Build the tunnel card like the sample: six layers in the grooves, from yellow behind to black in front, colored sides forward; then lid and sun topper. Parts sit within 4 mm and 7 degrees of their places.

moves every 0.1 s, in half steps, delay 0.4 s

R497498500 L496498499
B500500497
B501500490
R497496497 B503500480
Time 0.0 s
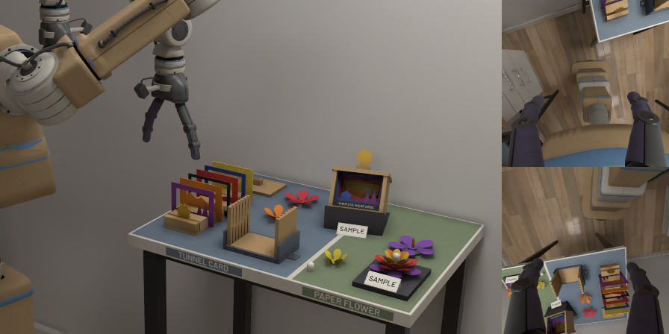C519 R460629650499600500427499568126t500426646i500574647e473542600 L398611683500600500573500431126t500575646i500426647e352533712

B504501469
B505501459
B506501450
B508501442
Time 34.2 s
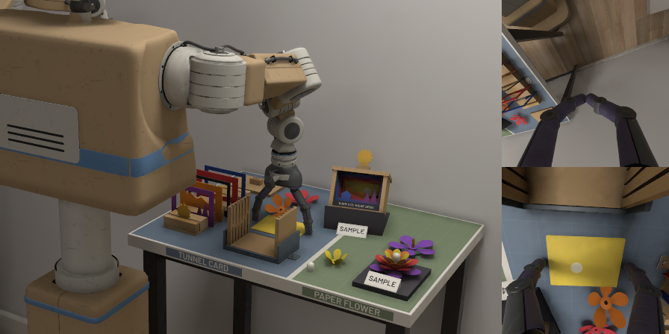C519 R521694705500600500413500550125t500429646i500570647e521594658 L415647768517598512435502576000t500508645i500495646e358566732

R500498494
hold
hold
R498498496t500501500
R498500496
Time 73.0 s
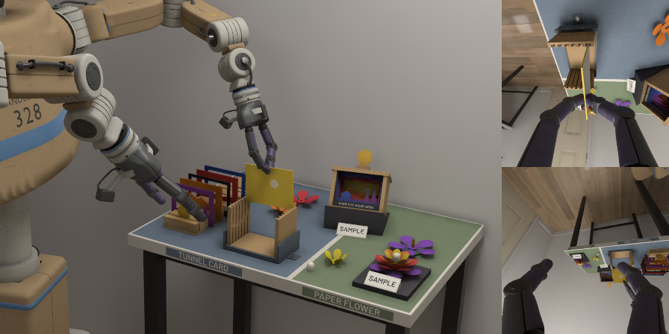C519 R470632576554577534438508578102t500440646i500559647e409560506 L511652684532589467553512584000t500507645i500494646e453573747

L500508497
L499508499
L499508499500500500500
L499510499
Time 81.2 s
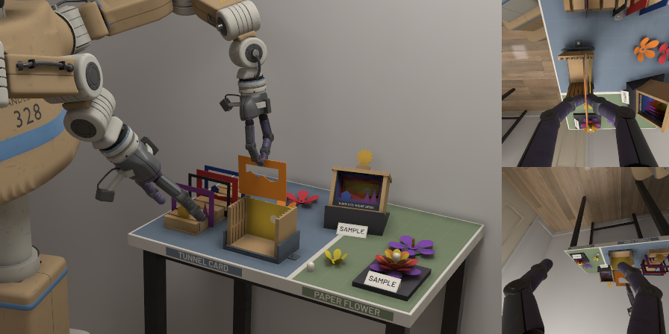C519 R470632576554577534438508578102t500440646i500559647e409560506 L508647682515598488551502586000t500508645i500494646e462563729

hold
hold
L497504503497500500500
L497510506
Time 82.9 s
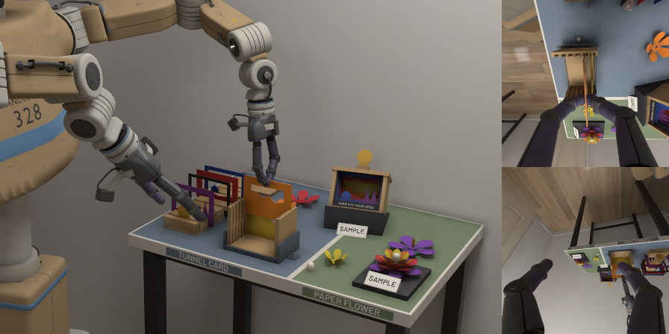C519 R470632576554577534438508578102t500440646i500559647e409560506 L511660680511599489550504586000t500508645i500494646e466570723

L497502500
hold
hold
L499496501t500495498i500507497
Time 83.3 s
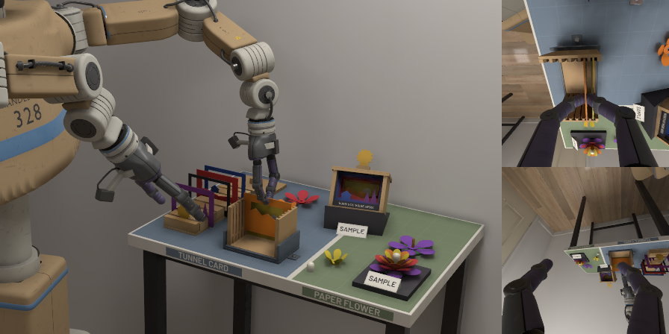C519 R470632576554577534438508578102t500440646i500559647e409560506 L511669680511599489550504586000t500508645i500494646e467576722

L499494501t500501500i500501500
L497494500t500502500i500498500
L497490500t500504500i500496500
L495470503t500508500i500491500
L488452513t500508500i500491499
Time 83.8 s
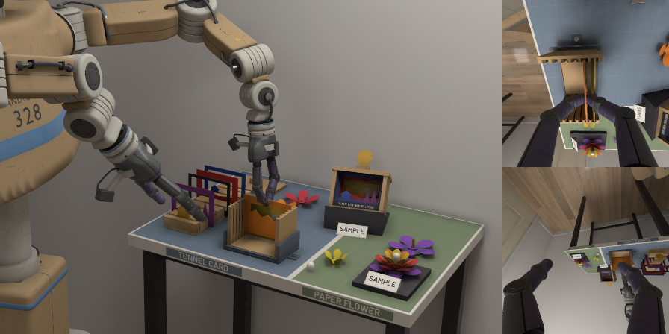C519 R470632576554577534438508578102t500440646i500559647e409560506 L511670680511599489550504586000t500508645i500494646e467576722

L474456541t500504500i500494500
L456470570501500499500
L447486589
L444494592503500500500e453494576
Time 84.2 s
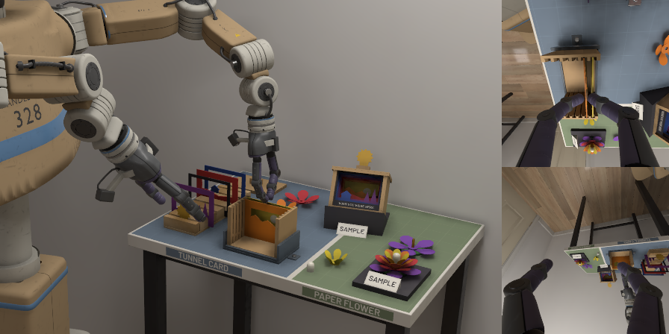C519 R470632576554577534438508578102t500440646i500559647e409560506 L511666681511599489550504586009t500514646i500489647e467575722

L446498591
L444498590503500500500
L443500591
L443500591
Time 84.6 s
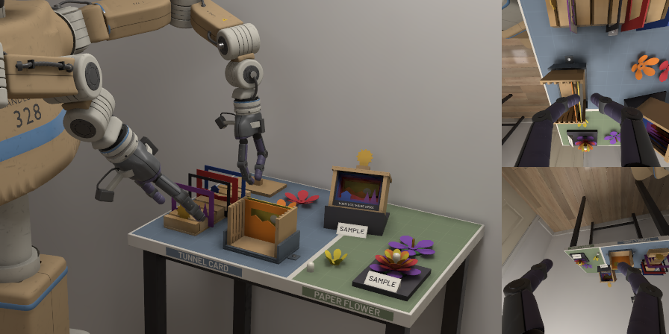C519 R470632576554577534438508578102t500440646i500559647e409560506 L502661695512599490550503586015t500516645i500484646e460571736

L443502591503500500500
L447508587
L460528563
L474548538
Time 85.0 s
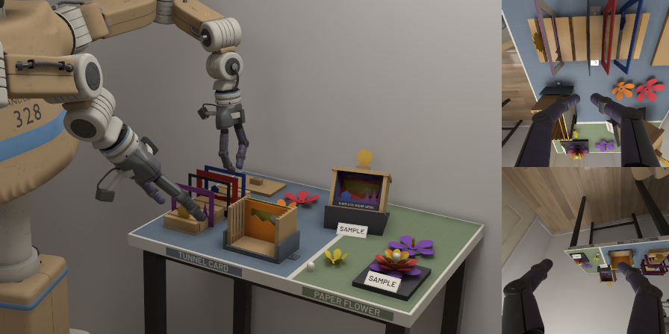C519 R470632576554577534438508578102t500440646i500559647e409560506 L491661714513599491550501586015t500516645i500484646e447572753

L487552518
L496540504501500499500
L499520499e507512498
hold
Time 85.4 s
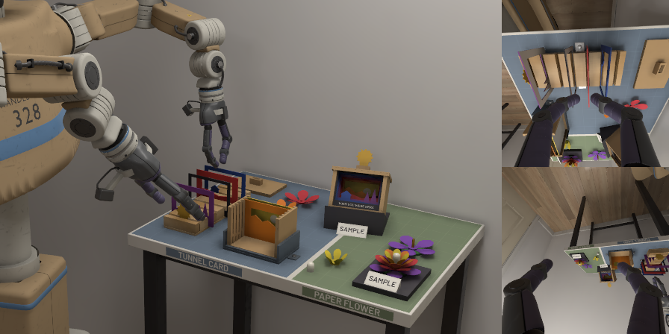C519 R469631576554577534438508578102t500440646i500559647e409560506 L482666730513599492550501586015t500516645i500484646e432578764

hold
L497496497
Lt500496500i500505500
hold
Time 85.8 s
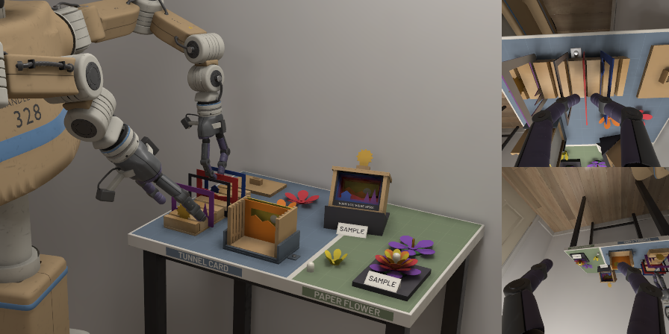C519 R470632576554577534438508578102t500440646i500559647e409560506 L481673731513599492551500586015t500516645i500484646e432581764

L497498497
Lt500496501i500505500
Li500505500
L499496499t500496500i500505500
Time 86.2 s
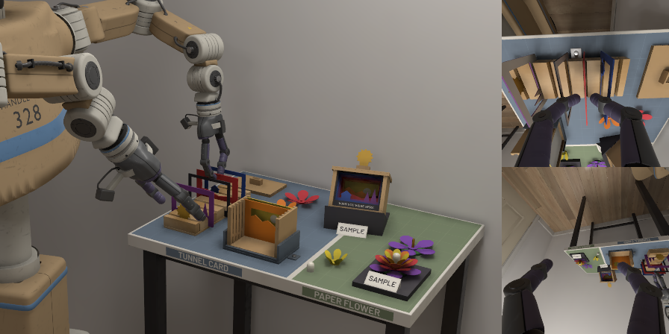C519 R470632576554577534438508578102t500440646i500559647e409560506 L481673731513599492551500586012t500514645i500486647e431582764

Lt500495500i500505500
Lt500497499i500504499
L499492499t500493497i500510495
L503470497t500490495i500515492
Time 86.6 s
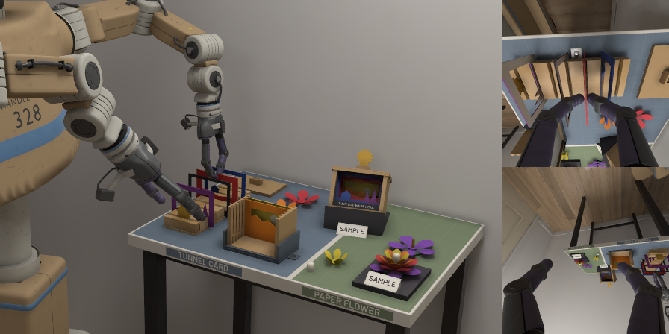C519 R470632576554577534438508578102t500440646i500559647e409560506 L481674731513599492551500586002t500510646i500491647e431582764

L505440494t500490495i500516492
L509412490t500489495
L513396485
L524396468
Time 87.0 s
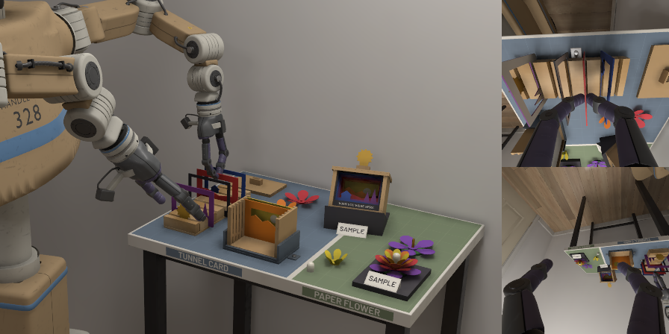C519 R470632576554577534438508578102t500440646i500559647e409560506 L481673731513599492551500586000t500508646i500493647e431582764

L530412446499500501500e548450468
L539438420497500500500e561440453
L544468405497500497500e567444440
L544492400
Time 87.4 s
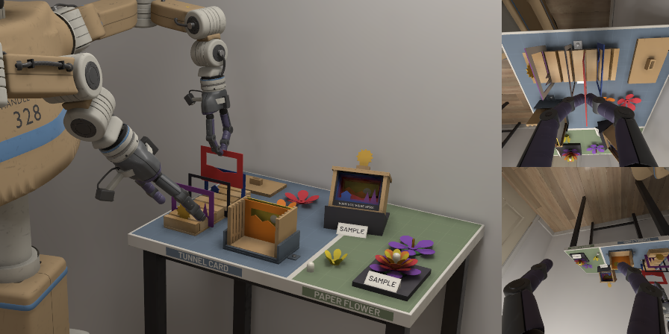C519 R470632576554577534438508578102t500440646i500559647e409560506 L484655729514599492550500586000t500507646i500494646e431578764

L544500397497500497500
L544506397494500497500
L542504398
L540504404496500496500
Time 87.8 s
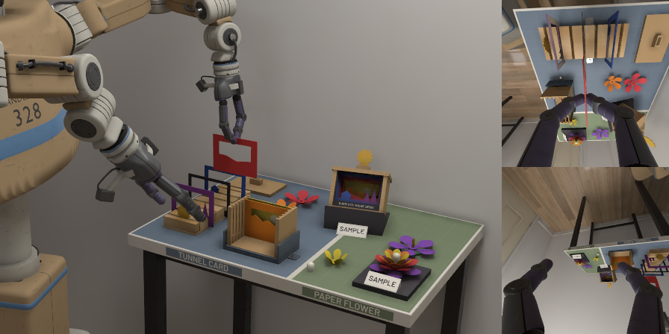C519 R470632576553577534438508578102t500440646i500559647e409560506 L493645713514599491550501586000t500507646i500494646e442567756

L536504412
L527502430497500497500
L520500451497500497500e520496454
L509498475
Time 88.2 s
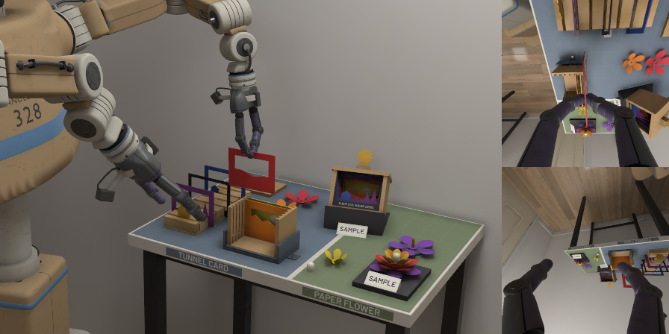C519 R470632576554577534438508578102t500440646i500559647e409560506 L503646691515598489550502586000t500507646i500494646e456564740

hold
hold
hold
hold
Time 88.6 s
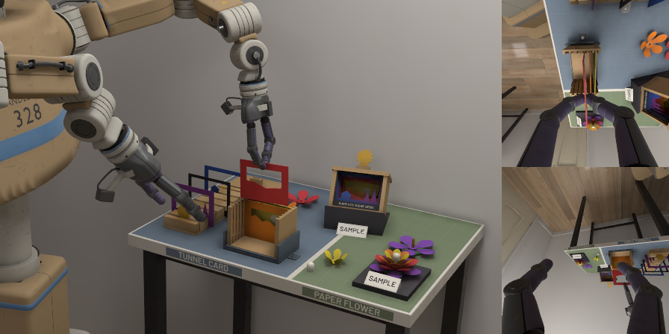C519 R470632576554577534438508578102t500440646i500559647e409560506 L508648678516598487550503586000t500507646i500494646e463564728

hold
L496506502
L496512502501500499500
L495512503
L493510505
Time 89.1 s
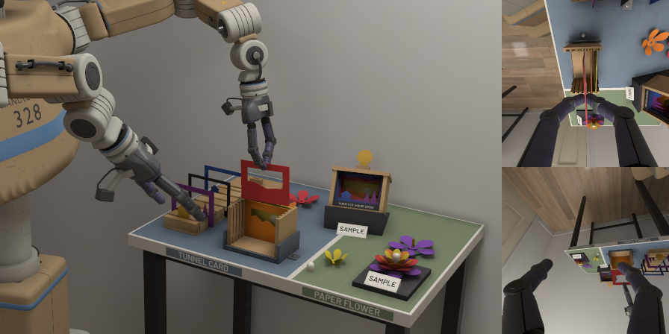C519 R470632576554577534438508578102t500440646i500559647e409560506 L509647678517598487550503586000t500507646i500494646e463564727

L493510505501500501500
L497512500
L501518496502500504500
L504528496503500505500
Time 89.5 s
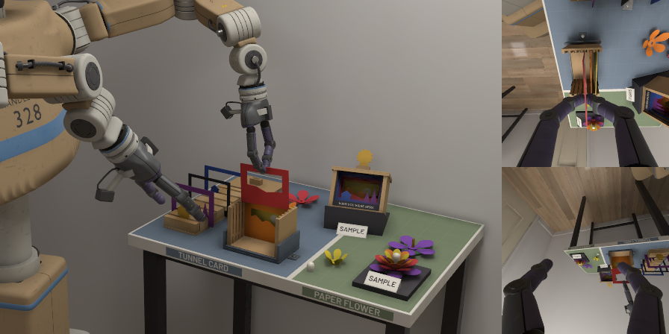C519 R470632576554577534438508578102t500440646i500559647e409560506 L508650678517598487551502586000t500507646i500494646e463565727

L504540496505500507500
L503548497
L501554499501500501500
L499554501
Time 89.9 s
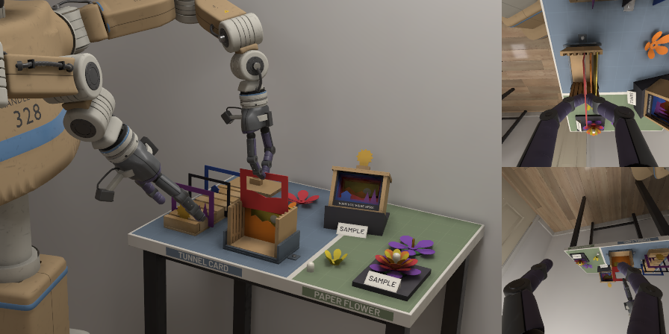C519 R470632576554577534438508578102t500440646i500559647e409560506 L508654678515598489550502586000t500507646i500494646e464567726

L496544502500500500500
L497526500
L497512500
hold
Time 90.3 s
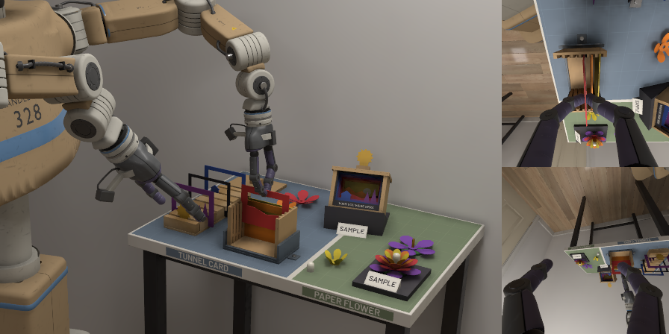C519 R470632576554577534438508578102t500440646i500559647e409560506 L509665678512599491550502586000t500507646i500494646e467572722

hold
hold
hold
hold
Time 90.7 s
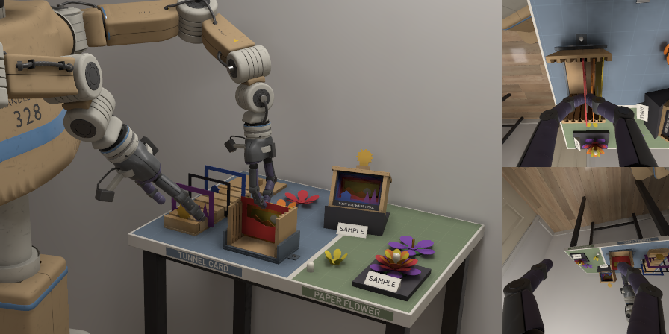C519 R470632576554577534438508578102t500440646i500559647e409560506 L509670678512599491550502586000t500507646i500494646e468576721

Lt500495498i500508497
L499496501t500499500i500501500
L497494500t500502500i500498500
L496490502t500504500i500496500
L492468503t500509499i500492499
L482450511t500510500i500491500
L455454529t500506500i500494500
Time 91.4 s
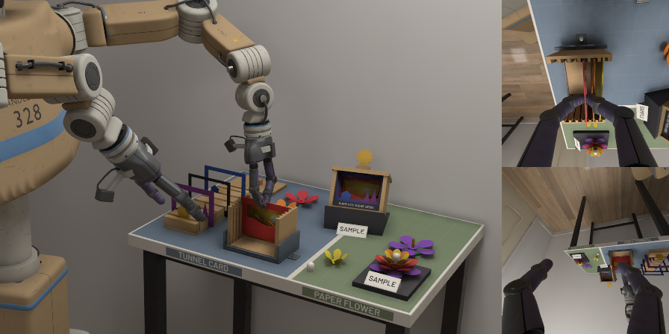C519 R470632576554577534438508578102t500440646i500559647e409560506 L509670678512599491550502586000t500507646i500493647e468576721

L426472552e470478564
L413488564503500500500t500499500
L409496566
L407500565
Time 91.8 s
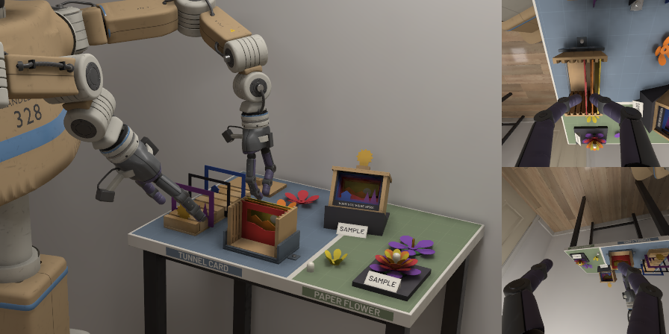C519 R470632576554577534438508578102t500440646i500559647e409560506 L507663679512599491550502586015t500516646i500485646e467573723

L407500565
L407500565
L411506563501500501500
L430528548
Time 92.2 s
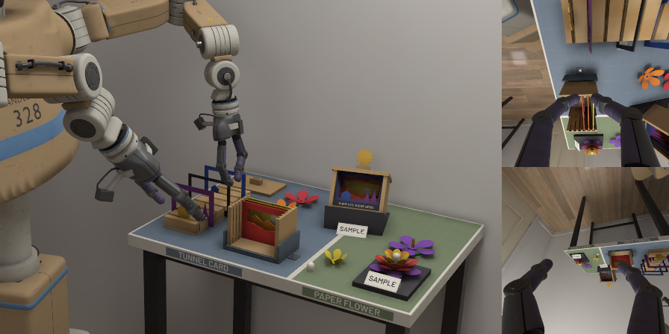C519 R470632576554577534438508578102t500440646i500559647e409560506 L489661692513599492550501586016t500516646i500484647e458570739

L452550532
L477552514
L490544505501500499500
L497524500
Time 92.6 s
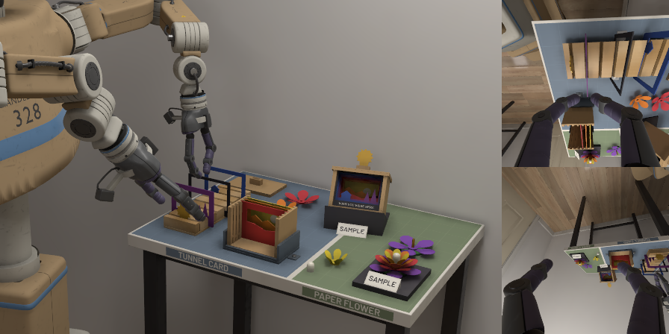C519 R470632576554577534438508578102t500440646i500559647e409560506 L471663705513599492550500586016t500516646i500484647e445574755

hold
hold
hold
L499498499t500496500i500505500
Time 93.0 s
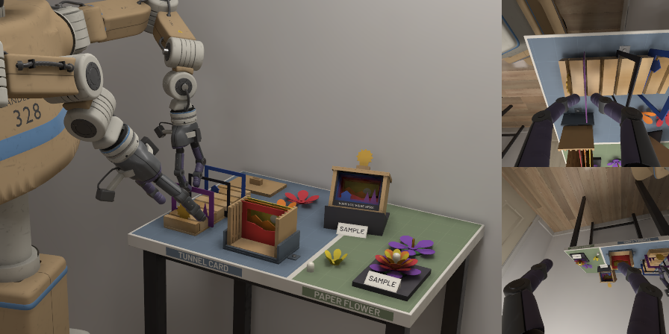C519 R470632576553577534438508578102t500440646i500559647e409560506 L467673708513599493550500586016t500516646i500484647e441580758

hold
Lt500496500i500505500
Lt500496500i500505500
Lt500496500i500505500
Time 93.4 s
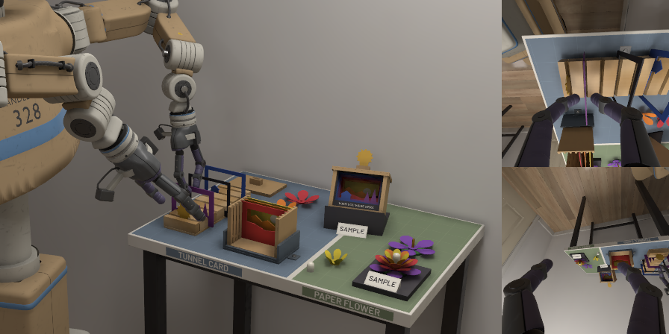C519 R470632576554577534438508578102t500440646i500559647e409560506 L467673708513599492550500586016t500516646i500484647e441580758

Lt500496500i500505500
Lt500496501i500505500
L499494499t500496501i500504500
L501468496t500497498i500506497
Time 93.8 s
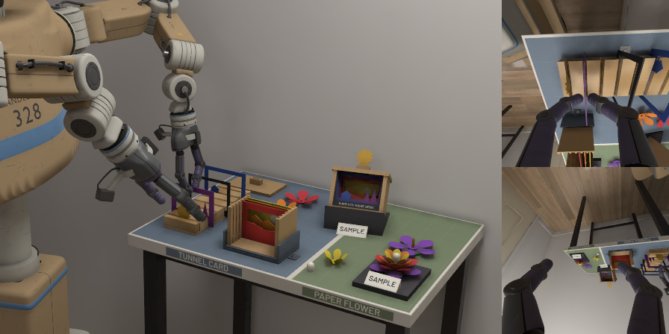C519 R470632576554577534438508578102t500440646i500559647e409560506 L467673708513599492550500586005t500511646i500490647e441580758

L505438494t500494496i500512494
L511408491t500491494i500517490
L518392486i500515492
L534394471500500500500t500490495i500515492e521440473
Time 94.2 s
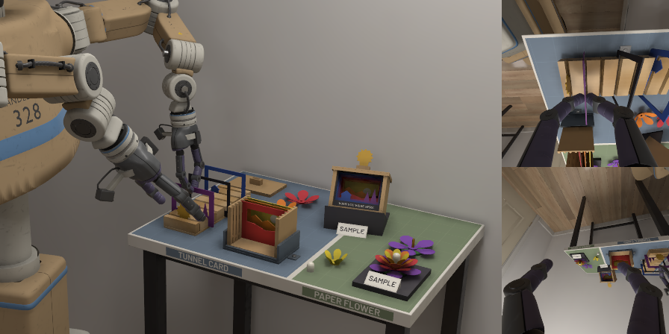C519 R470632576554577534438508578102t500440646i500559647e409560506 L467673708513599492550500586000t500508647i500492648e441580758

L551412455i500515493e538430454
L572444438499500499500e553442438
L582476429496500499500e560464427
L586498424494500497500
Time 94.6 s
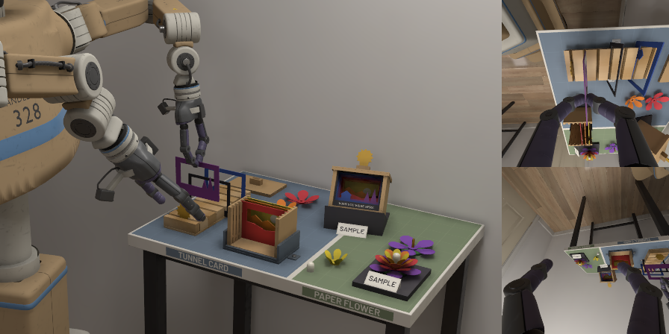C519 R470632576554577534438508578102t500440646i500559647e409560506 L471654706514599492550500586000t500508645i500494646e440574758

L584506424496500496500
L581508427496500496500
L573506434496500496500
L557504449497500495500
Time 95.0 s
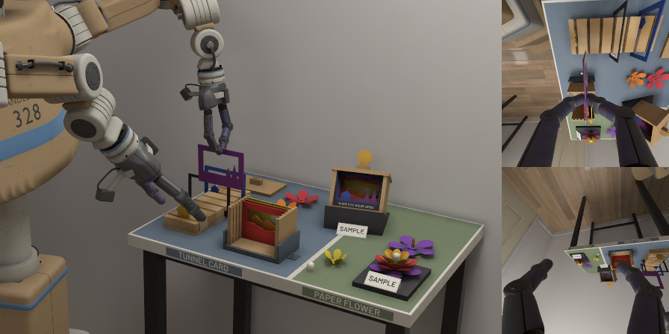C519 R470632576554577534438508578102t500440646i500559647e409560506 L486645693514599490550501586000t500507645i500494646e450563747

L540504464
L520502480
L505500494
L499498501499500499500
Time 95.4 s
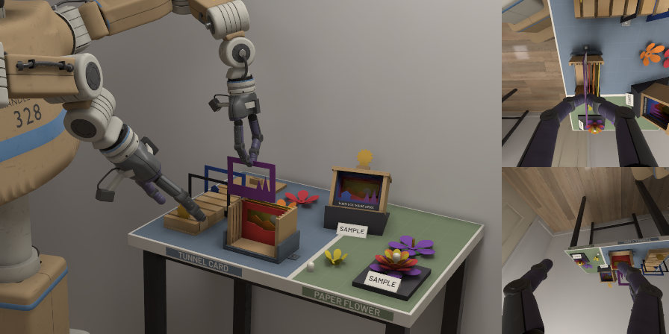C519 R470632576554577534438508578102t500440646i500559647e409560506 L503647679515598488550503586000t500507645i500494646e461562731

hold
L497500500499500499500
L497506500497502500500
L497510503494502500500
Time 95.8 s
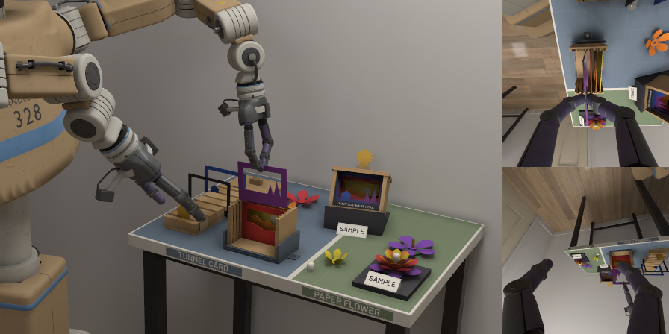C519 R470632576554577534438508578102t500440646i500559647e409560506 L507647675517598488550502586000t500507645i500494646e464563725

L495512506
L490510505
L493510502501500501500
L497512500
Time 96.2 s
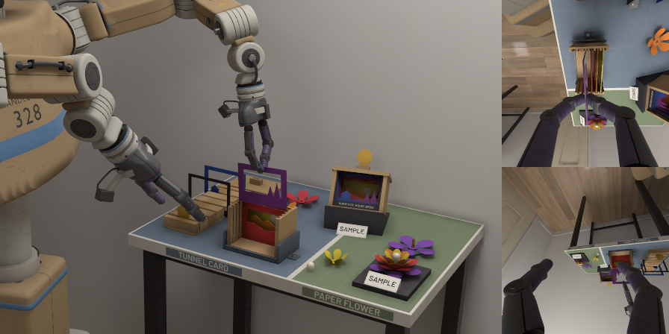C519 R470632576554577534438508578102t500440646i500559647e409560506 L507648675517598486551504586000t500507645i500494646e464564726

L503518497502500504500
L504528496503500505500
L504540496505500507500
L503548497503500505500
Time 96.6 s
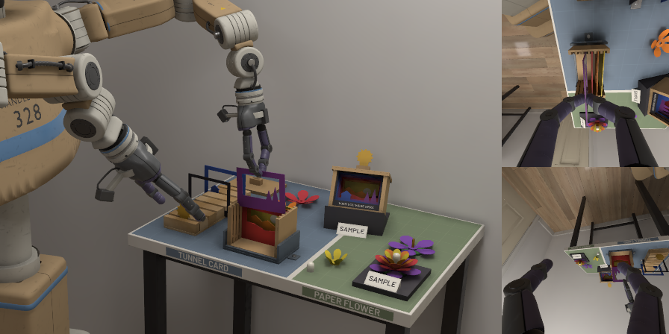C519 R470632576554577534438508578102t500440646i500559647e409560506 L506651676516598485551505586000t500507645i500494646e463566728

L501554499
L499552501
L496544502
L497528500
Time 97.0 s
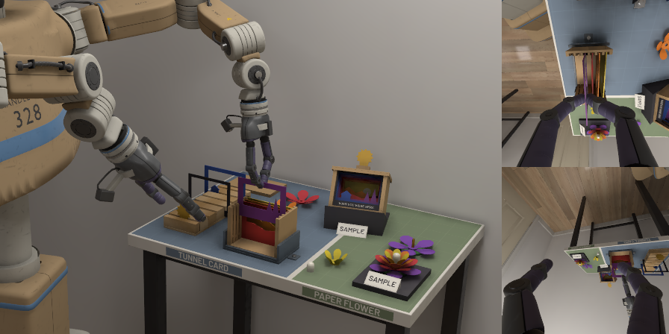C519 R470632576554577534438508578102t500440646i500559647e409560506 L507659675512598487551505586000t500507645i500494646e466569723

L497512500
hold
hold
hold
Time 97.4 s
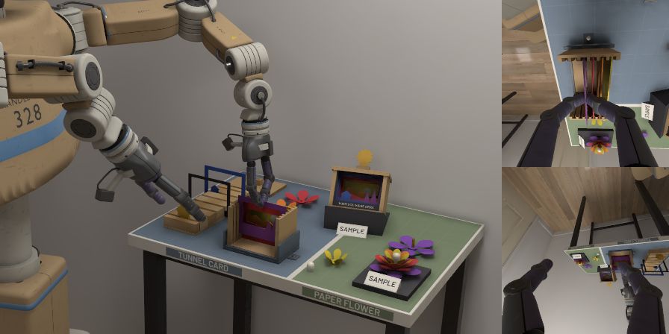C519 R470632576554577534438508578102t500440646i500559647e409560506 L508669675511599487551505586000t500507645i500494646e467576721

L499498501
Lt500493497i500512495
Lt500498499i500504498
L497496500t500501500i500499500
L497494500t500503500i500497500
L497488503t500505500i500495500
L495468509t500510501i500491500
L490448520
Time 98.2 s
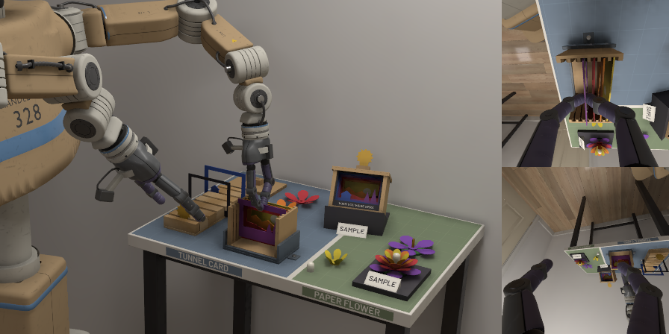C519 R470632576554577534438508578102t500440646i500559647e409560506 L508670675511599487551505586000t500507645i500493647e468577721

L479454554t500504501i500495500
L468474587503500500500e467480570
L461490607t500499500
L461496610503500500500
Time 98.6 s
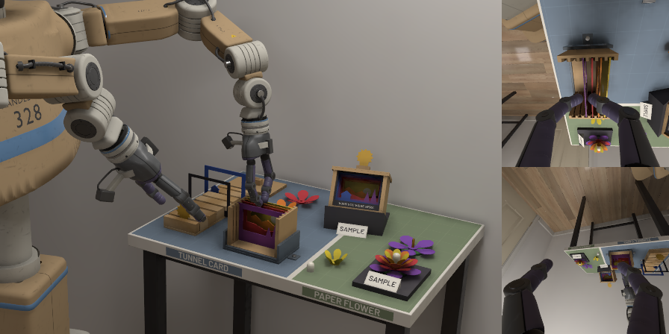C519 R470632576554577534438508578102t500440646i500559647e409560506 L507666676511599487551505586011t500515646i500487647e467575722

L460498611503500500500
L459498609503500500500
L459498609503500500500
L460498611503500500500
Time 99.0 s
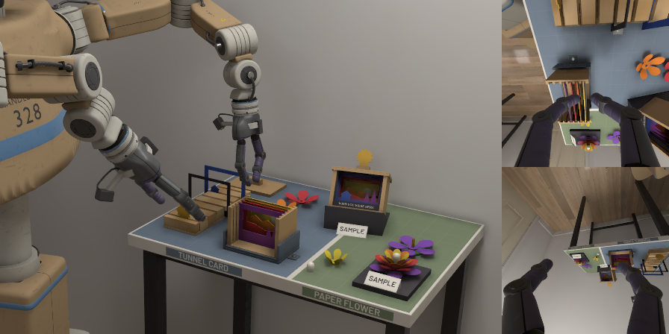C519 R470632576554577534438508578102t500440646i500559647e409560506 L501661694512599489551504586016t500517646i500484647e460571736

L459498609504500498500
L461504607
L467526585
L478546558503500500500
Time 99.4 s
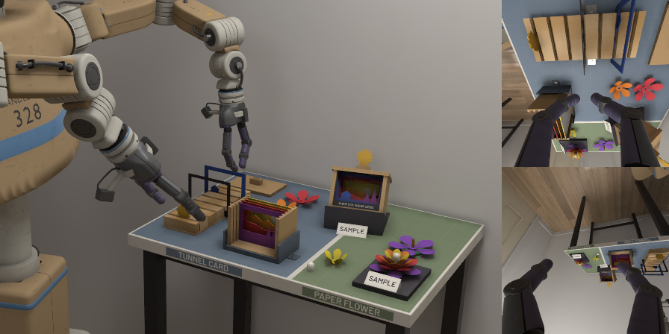C519 R470632576554577534438508578102t500440646i500559647e409560506 L493661717512599490551502586016t500516646i500484647e446573753

L487552529
L495544509
L499524499
hold
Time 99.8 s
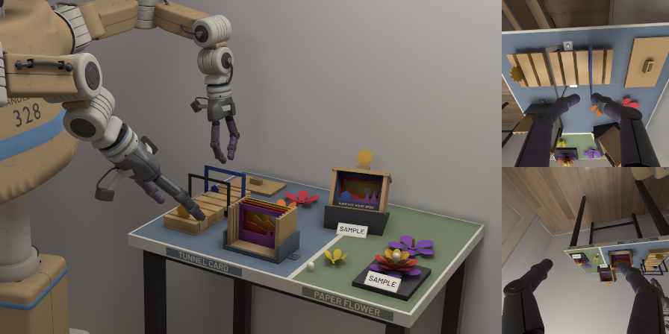C519 R470631576554577534438508578102t500440646i500559647e409560506 L486665736513599491551501586016t500516646i500484647e432578764

hold
hold
hold
L497496497
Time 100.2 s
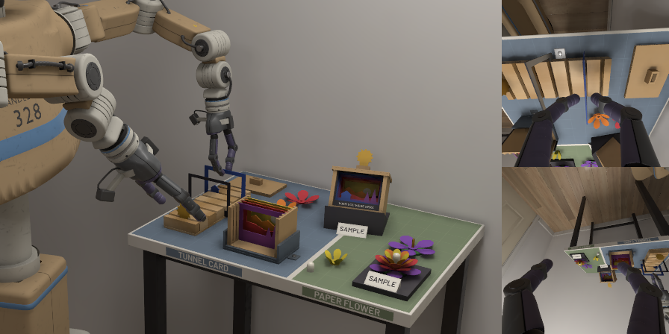C519 R470632576554577534438508578102t500440646i500559647e409560506 L486673739513599492551500586016t500516646i500484647e431581764

L498496496
hold
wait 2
L497498500t500495500i500505500
L497500500
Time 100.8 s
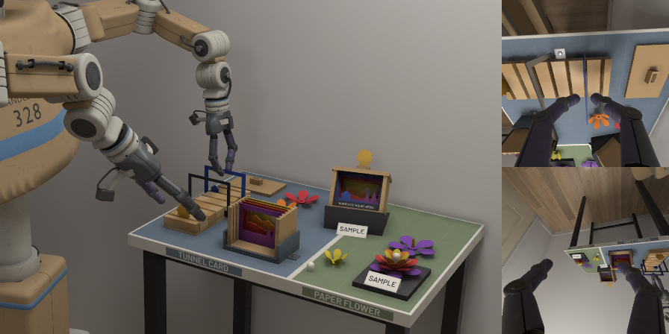C519 R470632576554577534438508578102t500440646i500559647e409560506 L486673739513599492551500586016t500516646i500484647e431581764

Lt500495500i500505500
L499498499t500495500i500505500
Lt500495500i500505500
Lt500495500i500505500
Lt500496500i500505500
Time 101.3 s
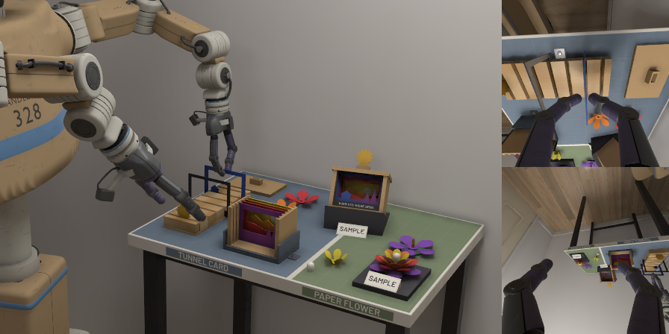C519 R470632576554577534438508578102t500440646i500559647e409560506 L486674739513599492551500586008t500512646i500487647e432581764

L499492499t500497498i500506497
L503470497t500493496i500512494
L505442494t500490494i500516491
L509412490
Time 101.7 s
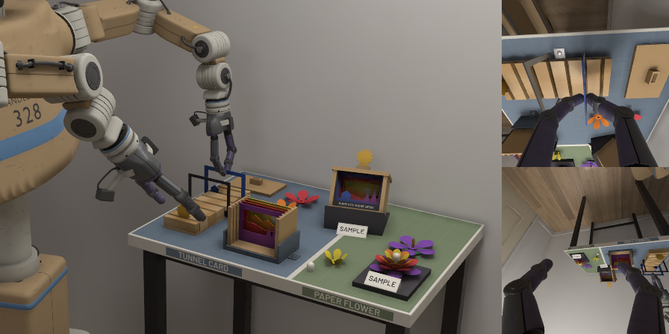C519 R470632576554577534438508578102t500440646i500559647e409560506 L486674739513599492551500586000t500508646i500491647e432581764

L512396484t500489495i500515493
L519394466
L522410445e540456474
L524436419497500500500e552454460
